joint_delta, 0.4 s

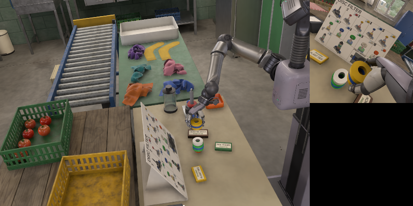R joints 118 35 50 112 58 36 -74, 525 2 130, 0 37 -93, 100 0 0, 48, tips 12 8 105, 20 68 106, 5 69 105, -8 36 47. Torso joints 773. Base. Camera 750 1170 1093, -2 -83 -56, -99 10 -10

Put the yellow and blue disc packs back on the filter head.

R643688411560672472238485t502525496i499488499m500486497r500500500 B500500500
